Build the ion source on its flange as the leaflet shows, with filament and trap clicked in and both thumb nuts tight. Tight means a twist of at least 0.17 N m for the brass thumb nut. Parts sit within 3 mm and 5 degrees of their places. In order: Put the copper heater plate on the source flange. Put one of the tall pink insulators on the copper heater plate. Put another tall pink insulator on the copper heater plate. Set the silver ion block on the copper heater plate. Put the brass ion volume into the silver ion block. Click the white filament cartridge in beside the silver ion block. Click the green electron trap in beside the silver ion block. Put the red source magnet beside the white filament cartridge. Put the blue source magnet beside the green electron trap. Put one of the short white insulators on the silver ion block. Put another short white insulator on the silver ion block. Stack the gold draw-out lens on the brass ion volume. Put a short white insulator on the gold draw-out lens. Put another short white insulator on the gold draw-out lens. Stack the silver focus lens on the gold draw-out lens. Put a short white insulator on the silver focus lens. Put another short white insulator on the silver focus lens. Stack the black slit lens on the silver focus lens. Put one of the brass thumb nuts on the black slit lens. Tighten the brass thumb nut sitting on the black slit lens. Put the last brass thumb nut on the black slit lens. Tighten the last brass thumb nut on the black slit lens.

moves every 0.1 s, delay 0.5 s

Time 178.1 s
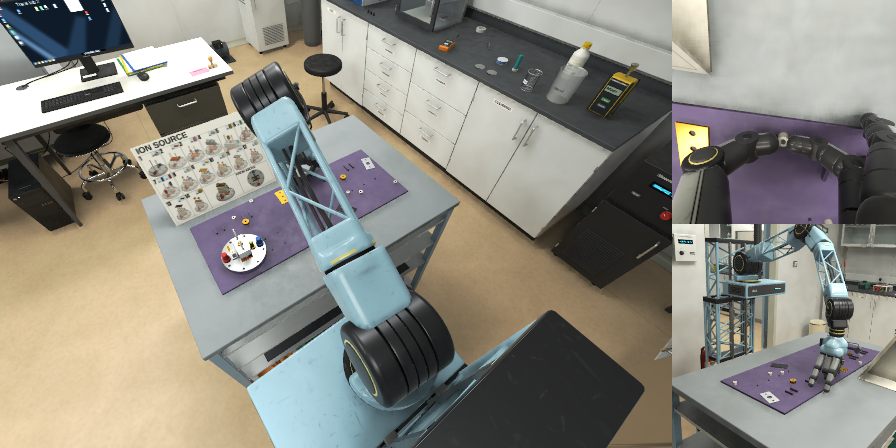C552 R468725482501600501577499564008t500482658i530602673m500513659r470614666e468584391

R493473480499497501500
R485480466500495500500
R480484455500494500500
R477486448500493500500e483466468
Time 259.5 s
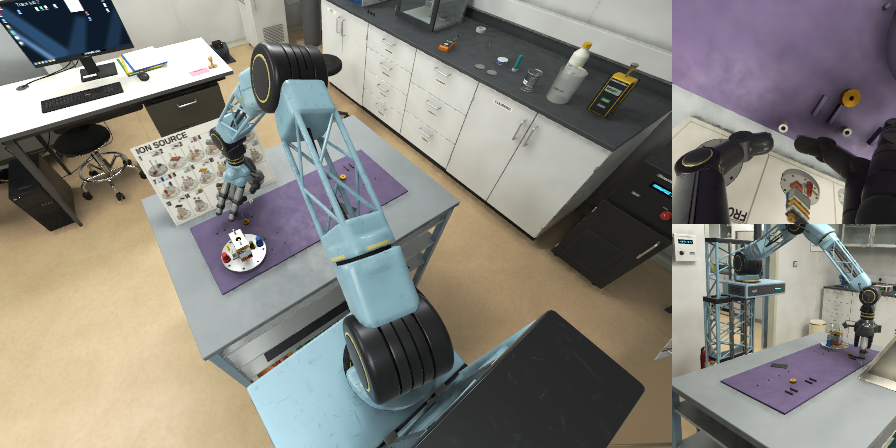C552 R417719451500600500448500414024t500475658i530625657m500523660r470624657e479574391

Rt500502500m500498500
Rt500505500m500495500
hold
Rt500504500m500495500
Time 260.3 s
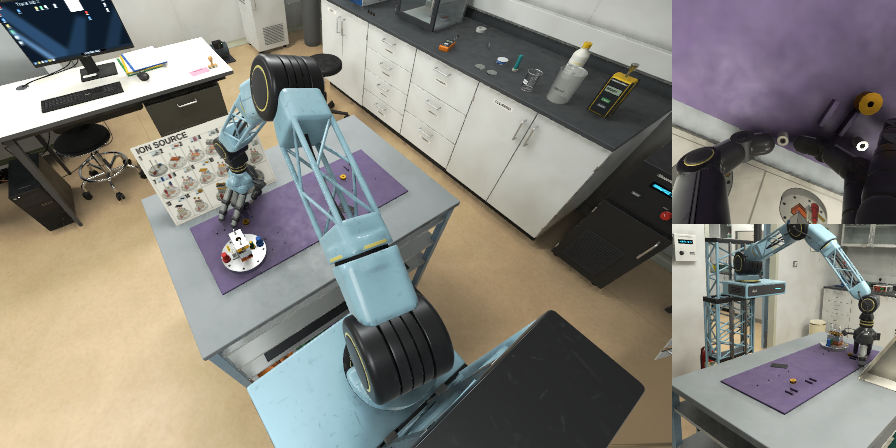C552 R417725451500600500448500415018t500478658i530625657m500519660r470624657e477577392

R499501499t500500499m500499499
Rt500502498i500497502m500496497r500496504
R499499499t500503497i500493506m500494496r500493506
R500494500t500504498i500493506r500493506
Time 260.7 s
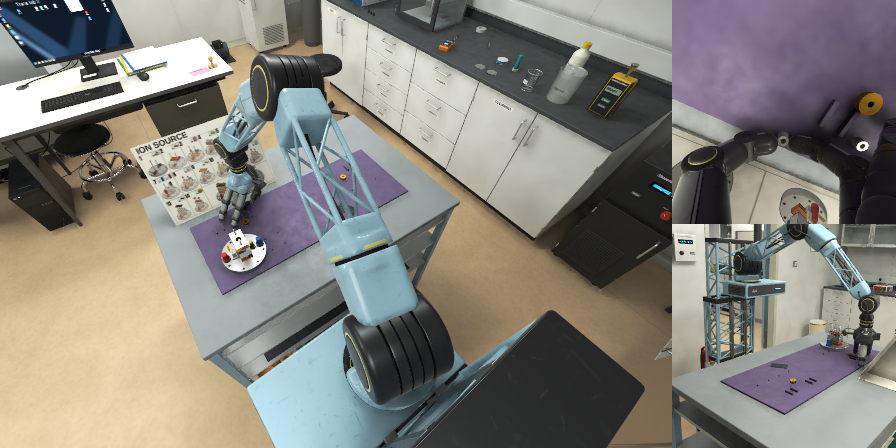C552 R417725451500600500448500415011t500481658i530625657m500515660r470624657e477577392

R500485500i500492506r500492506
R502474500t500502500i500492506m500497500r500492506
R502466492500503500500i500493505m500498500r500492506
R503462479500508500500i500494504r500494504
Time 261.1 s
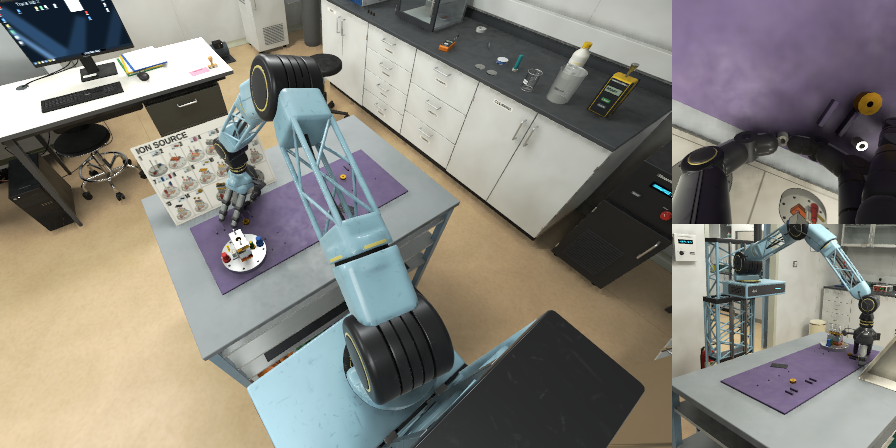C552 R417725451500600500448500415009t500481657i530621660m500513659r470622660e477577392

R504465463500512500500i500497502m500497498r500497502
R506472452500516500500i500498501m500496498
R507478446499518500500i500497502m500495498r500497501
R507480443499519500500t500503498i500495503m500495497r500496502
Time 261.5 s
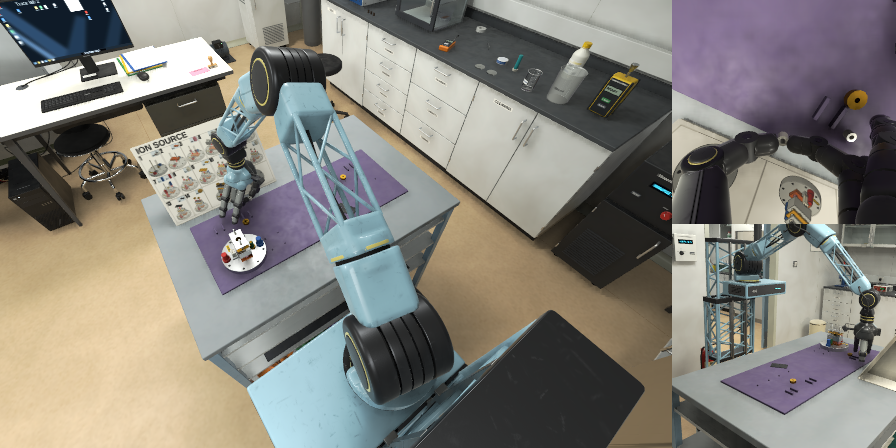C552 R417717450500600500447500415009t500481658i530612667m500514660r470612667e479570389

R507480444499519499500i500494504m500494497r500494503
R508480443499519499500t500504498i500495503m500494497r500492504
R507480445499519499500i500496502r500492504
R507481447499518500500t500505498m500493497r500493503e496469460
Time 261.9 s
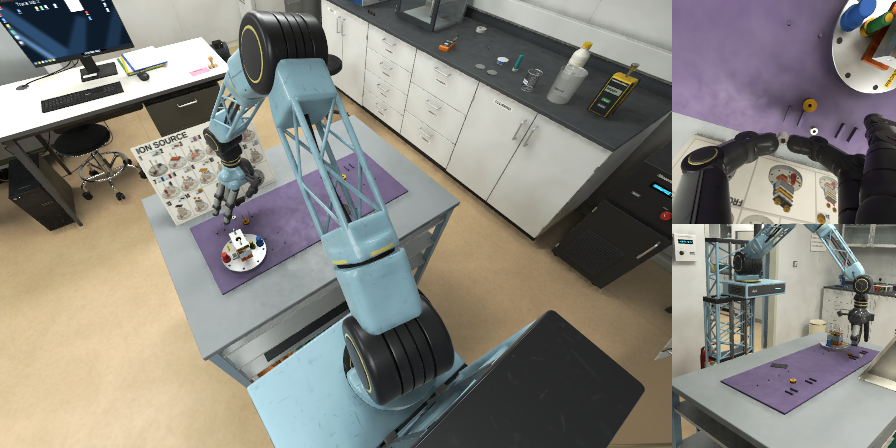C552 R419705433499600501431500428009t500481658i530608670m500513660r470608670e479553378

R506483451499516500500i500498501e497473463
R505485456499514500500i500497501r500497501
R505489464499512499500
R504494471499510499500i500497501
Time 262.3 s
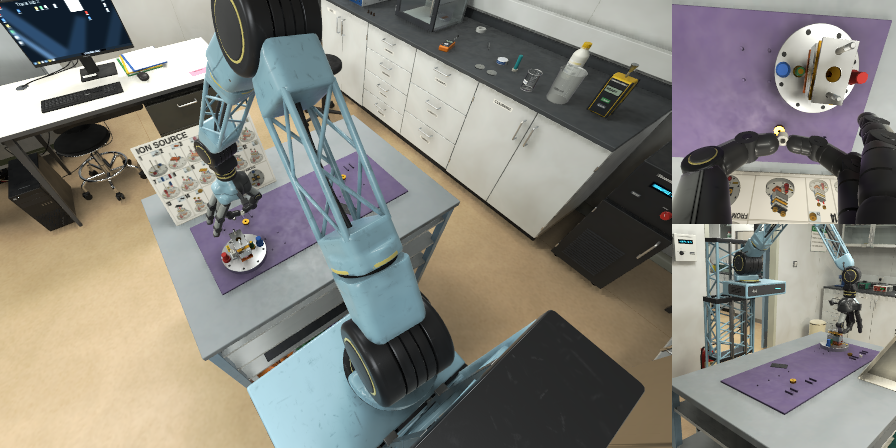C552 R422696407500600501412500452008t500482657i530601674m500513659r470598674e478537362

R502501479499507499500i500497501
R501508488
R500510495t500504499i500498501
Rt500502499i500501500m500496498r500501500
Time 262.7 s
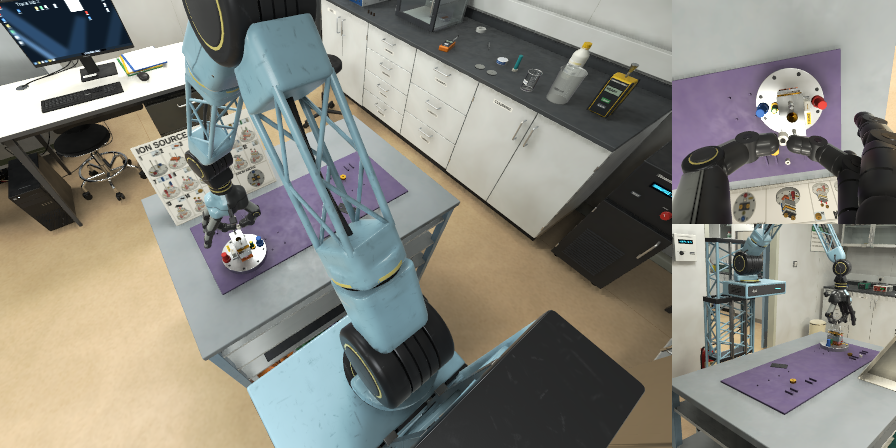C552 R424691392499600501405499468007t500482657i530598675m500513660r470595676e477528348

R500502500500500500500i500505498r500506498
Rt500502499i500508496m500497499r500508496
Ri500508496r500508496
Ri500506496r500506497
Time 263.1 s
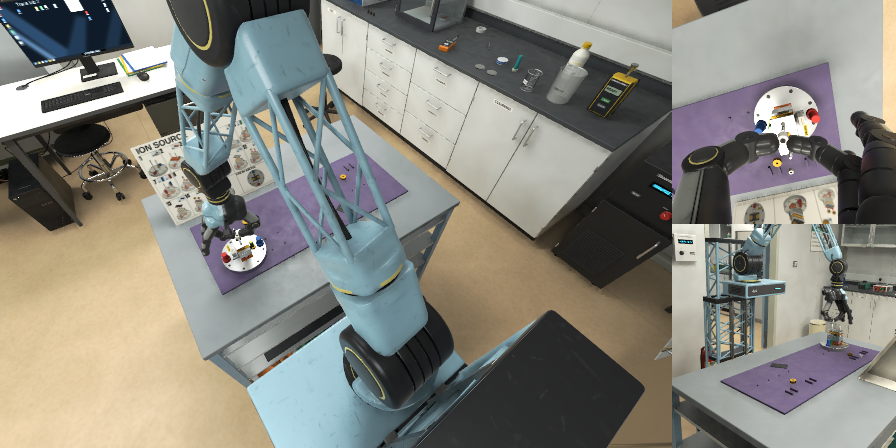C552 R425693386500600500403500474008t500482658i530595676m500513660r470595676e475527346

hold
hold
R501500500500501500500i500502499m500496498r500501499
hold
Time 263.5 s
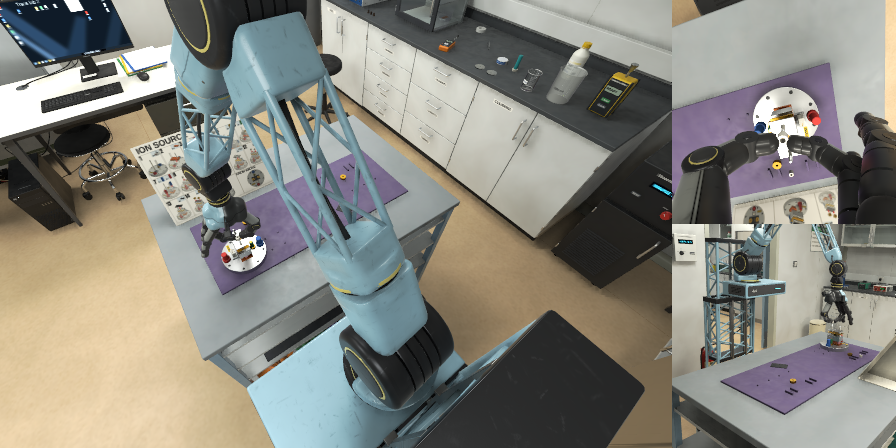C552 R425693386500600500403500474008t500482658i530602673m500513660r470602672e475527346

hold
hold
R500501500498500500500
R500502501496500501500
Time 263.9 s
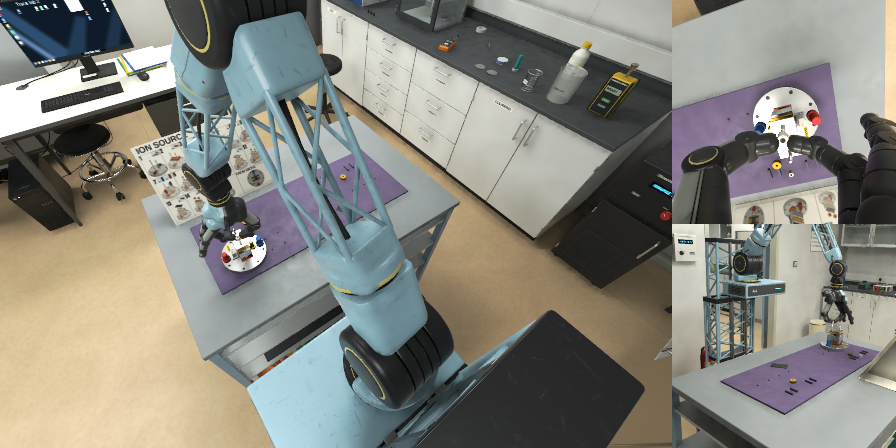C552 R425693386500600500403500475008t500482658i530606670m500514660r470606671e475527346

R500504502496500501500
R500505503
R499504501
R499504500
R500508500
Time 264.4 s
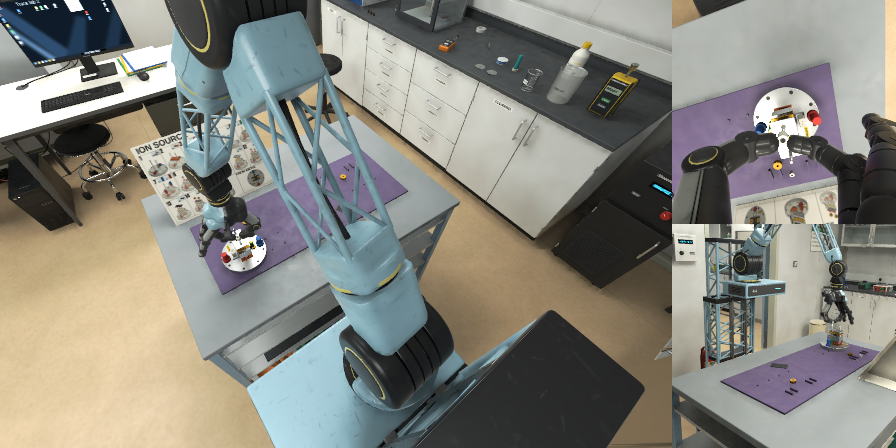C552 R425693386500600498403500475008t500482658i530607670m500514660r470606670e475528348

R501512500
R500514499
R500511499t500501499m500497498
R501507500t500501500m500499500
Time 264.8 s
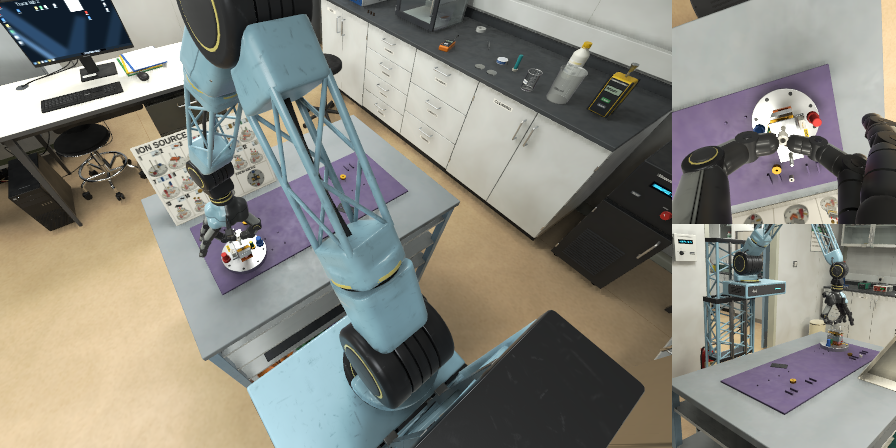C552 R425695387499600496403498475008t500482658i530607670m500514660r470606670e476529351

R501504500t500500501m500501501
Rt500499500m500501501
R500501499m500501500
Rt500498500m500501500
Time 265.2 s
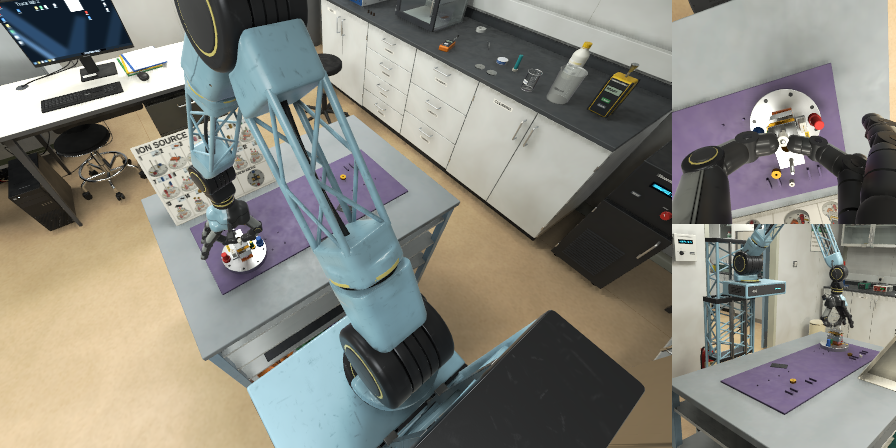C552 R425699386499600496403498475008t500482657i530607670m500513659r470606670e473532353

Rt500496500m500504500
Rt500494500i500506496m500507500r500506496
Rt500496500i500512492r500512492
Rt500499500i500512491m500503500r500514491
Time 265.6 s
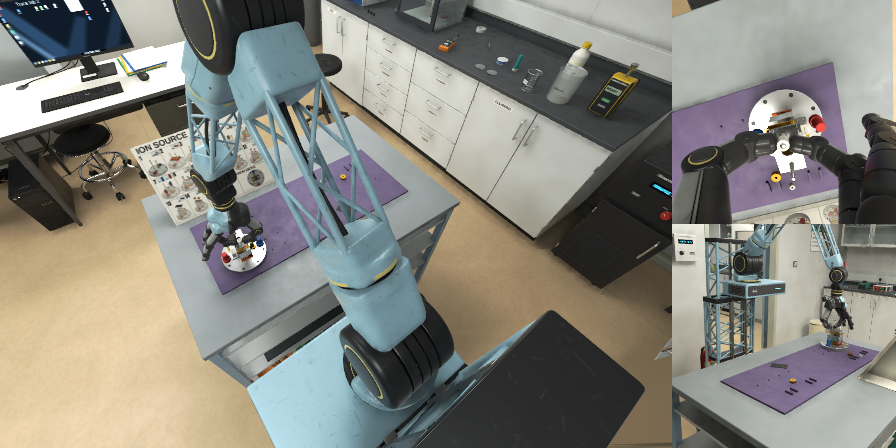C552 R425701387499600496403498475010t500481658i530607670m500515660r470606670e473533353

Ri500511492r500510493
Ri500507494r500506495
Ri500504496r500503497
Ri500502498r500503498
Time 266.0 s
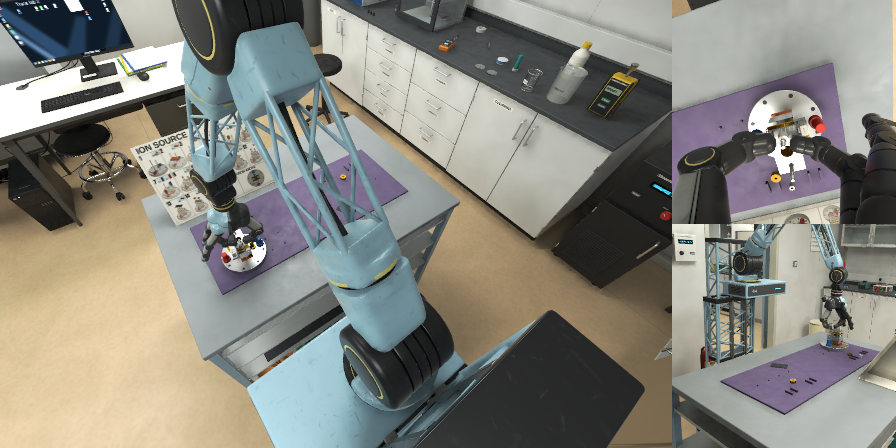C552 R425701386499600496403498475019t500477658i530610668m500520660r470609668e473533353

hold
hold
R500487501
R500475502500499500500r500501499
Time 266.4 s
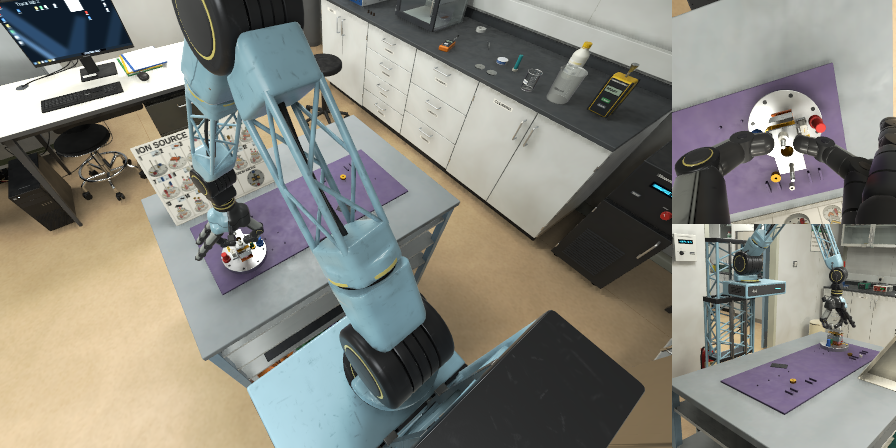C552 R425701386499600496403498475021t500476658i530623659m500521660r470622659e473533353

R498469506500496500500
R495474511500493500500t500499500m500501500
R490489521500488500500
R487503527501484500500
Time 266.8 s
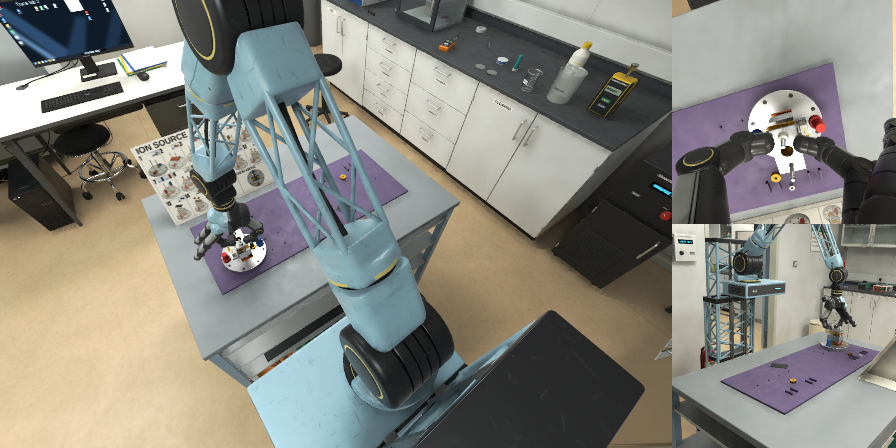C552 R425701386499600496403498475021t500476658i530625657m500521660r470624658e474532352

R485514531501481500500
R484518533501481500500
R484519534501480500500
R484519534501480500500
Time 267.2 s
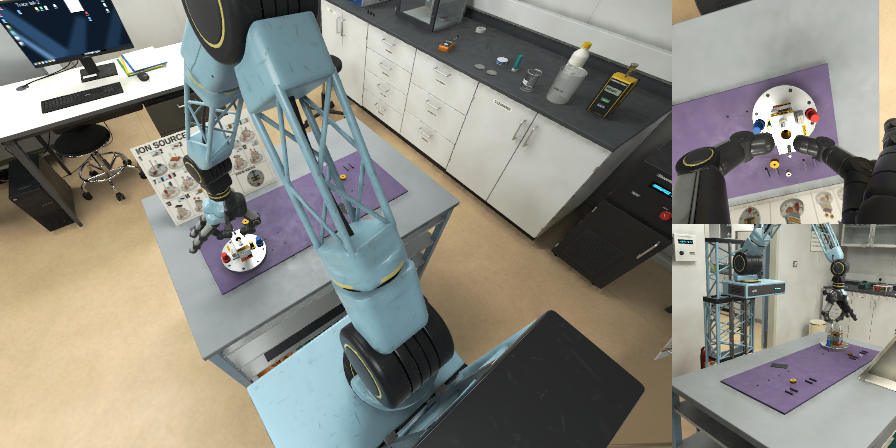C552 R423690390499600496405498469022t500476658i530625657m500522660r470623658e478528351

R484519534501480501500
R484519534502480501500
R485518533502481501500
R485517531502482501500
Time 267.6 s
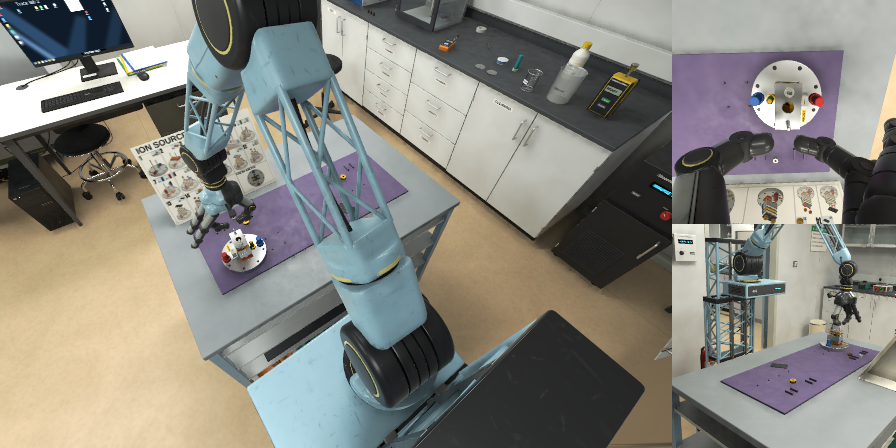C552 R417696404501600497419499442023t500476658i530625657m500522660r470623658e476538362

R486515527501484501500
R489514524501486501500
R490513520501488501500
R493513516501490501500
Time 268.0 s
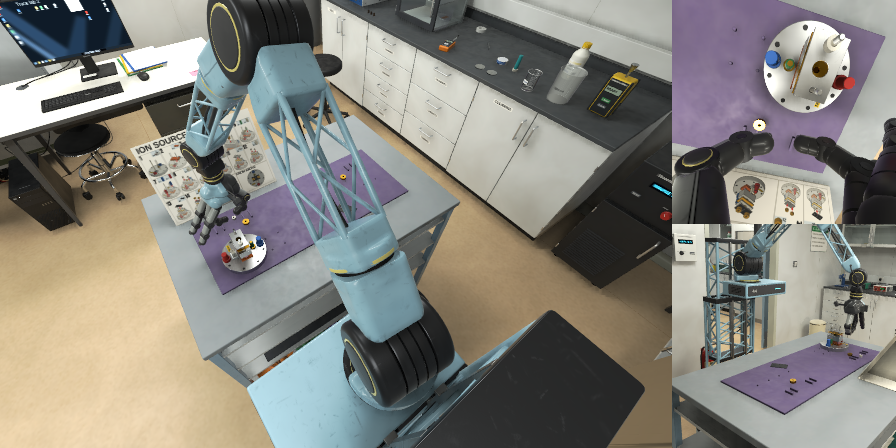C552 R411703416501600498436499423023t500476658i530625657m500522660r470623658e474550372

R495513510501494501500
R497513505501497501500
R499509501
hold
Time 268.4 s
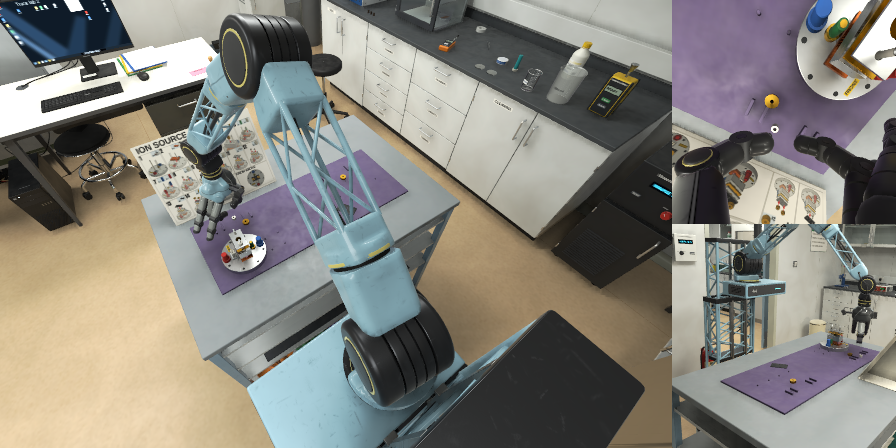C552 R406709427501600499454499411023t500476658i530625657m500522660r470623658e473560380

hold
hold
hold
R500509499
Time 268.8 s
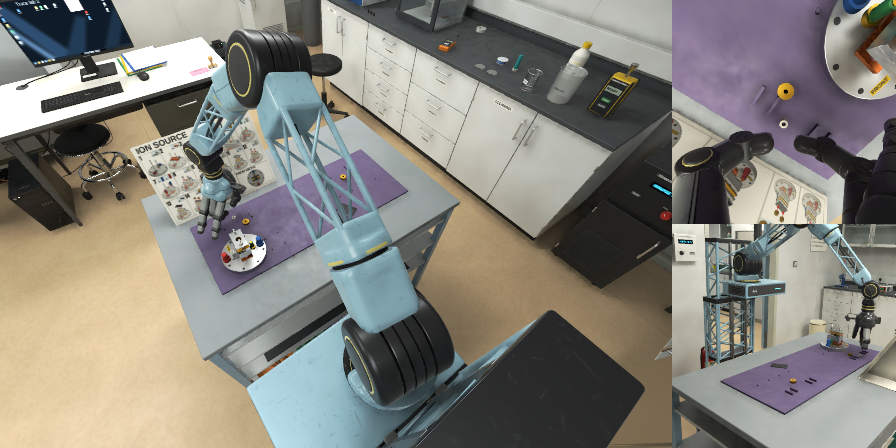C552 R404714431500600500461500408023t500476658i530625657m500522660r470623658e472565383

R500518499
R500524499
R500522500
R501517499
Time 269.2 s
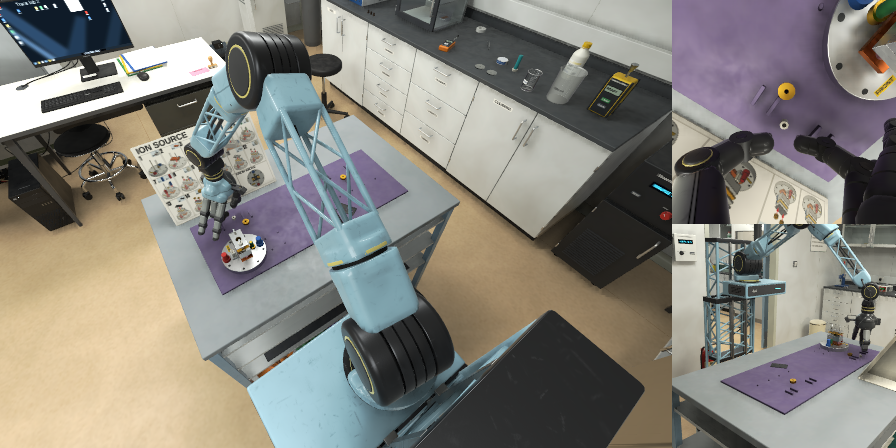C552 R404714431500600500461500408023t500476658i530625657m500522660r470623658e472564383

R501512499
R500506500
hold
Rm500501500
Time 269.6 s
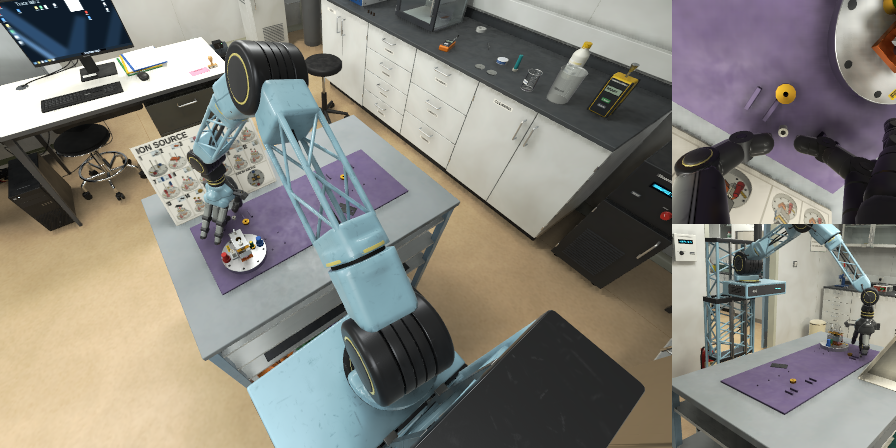C552 R404722431500600500461500408023t500476658i530625657m500522660r470623658e470569385

Rt500502500m500499500
Rt500505500m500495500
R499501499
Rt500504500m500495500
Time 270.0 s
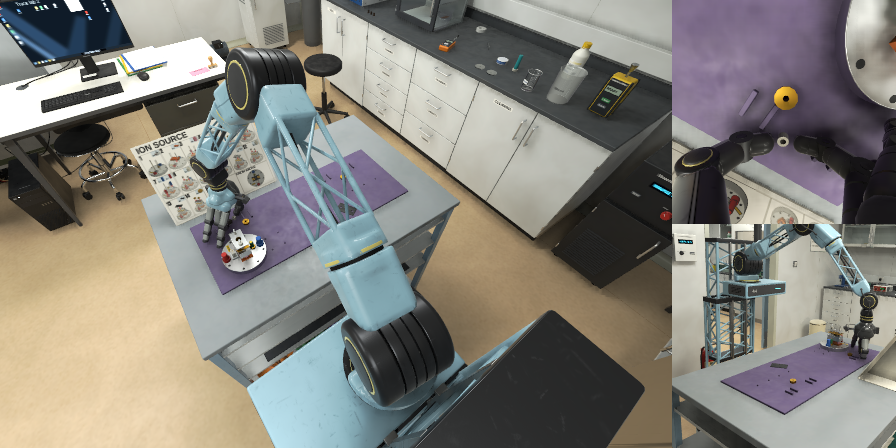C552 R404725431500600500461500408023t500476658i530625657m500522660r470623658e469572385

R500501500t500503500m500495500
Rt500503500
Rt500503500m500495500
Rt500499500m500499500r500501499
Rt500501499i500497503m500496498r500499500
R501501500t500503498i500493506m500494497r500495504
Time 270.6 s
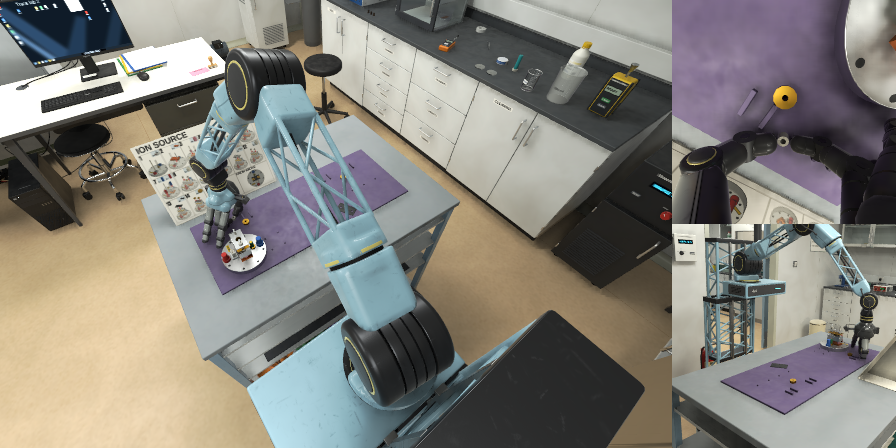C552 R404725430500600500461500408013t500480658i530625657m500517660r470623658e469571385

R501498500i500493506m500494497r500492506
R501494500t500505498i500492506m500493497r500492507
R501487501i500492506r500492506
R501478501i500492506r500495504
R502469496500502499500t500503499i500492505m500496498r500496503
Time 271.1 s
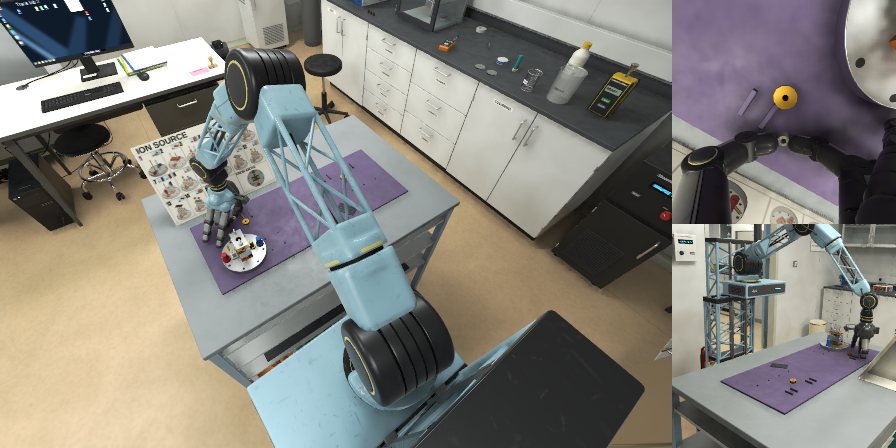C552 R404725430500600500461500408010t500481657i530623658m500514660r470621660e469572385

R505462488500506499500t500501499i500492505m500497499r500499501
R508464479500511500500r500502498
R512470471500515500500r500504497
R515477466499518500500t500503499
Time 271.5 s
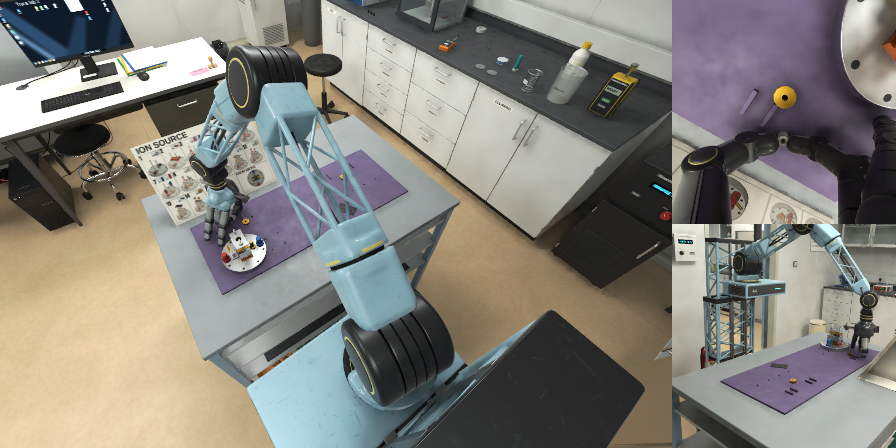C552 R404722430499600500461500408008t500482657i530614666m500513659r470611668e471568384

R516479464499519500500i500498501m500496498r500504497
R515479465500519499500i500496502m500495498r500502498
R514480466500517499500t500504499i500495503m500494497r500501499
R512482469499516499500t500504498i500494503m500493496r500501499
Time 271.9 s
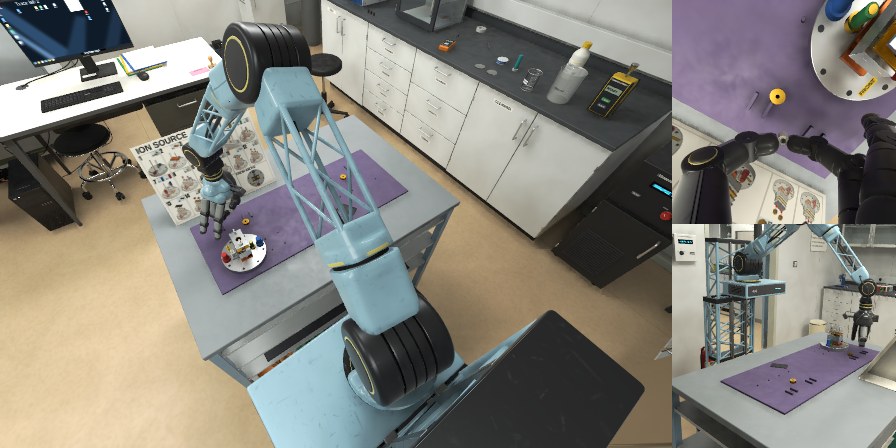C552 R406708425499600500452500412009t500481657i530605671m500513660r470608670e473554376

R512485474499514500500i500495502e502479476
R510487478499512500500t500505498m500492496r500503498
R508489481499510499500i500497501
R506493485499508499500
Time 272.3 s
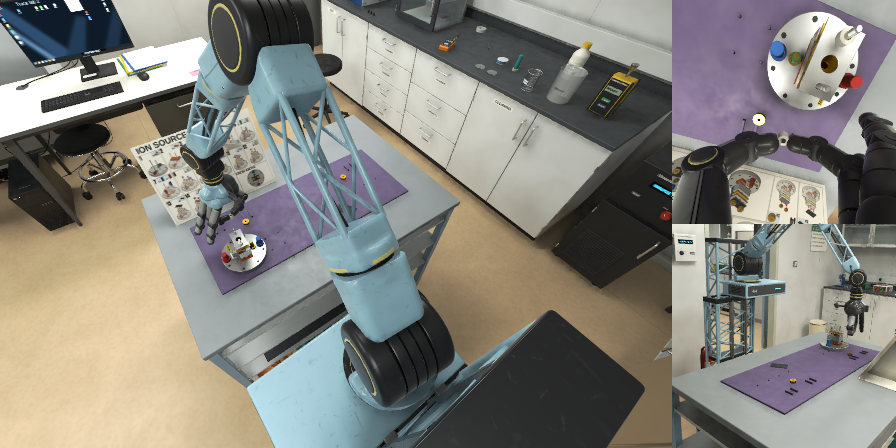C552 R412699411499600501431500428008t500482657i530602673m500513660r470607671e474541365

R505499490500505500500
R503502494500502500500t500503499m500493497r500503498
Rt500502499i500501500m500496498r500504497
Rt500501500i500505498m500497499r500506496
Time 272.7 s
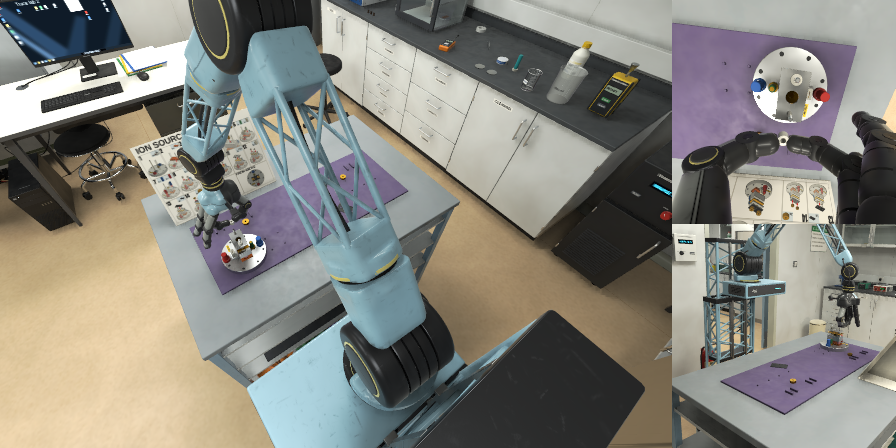C552 R417693400499600500418500442007t500482657i530596675m500513659r470604673e476533356

Ri500508496r500508494
Rt500502499i500508496r500509494
Ri500506496m500496498
hold
